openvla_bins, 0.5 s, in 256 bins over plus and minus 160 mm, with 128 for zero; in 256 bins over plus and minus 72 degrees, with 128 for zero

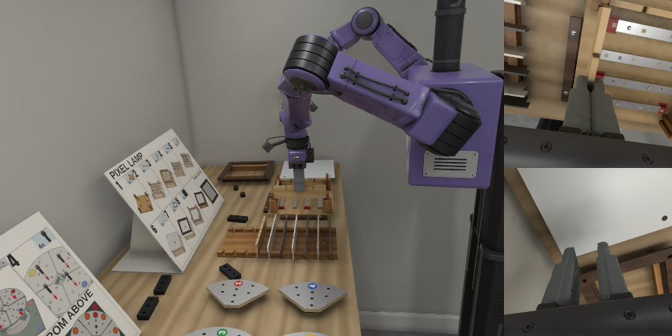R 161 -108 1489, 8 94 33, -33 34 -88, 23. L 142 54 1134, 9 94 33, 17 -34 92, 5. Base. Camera 531, -8 -94 -33

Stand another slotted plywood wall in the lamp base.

128 128 128 128 128 128 63 129 137 131 128 128 128 1 128 128 128
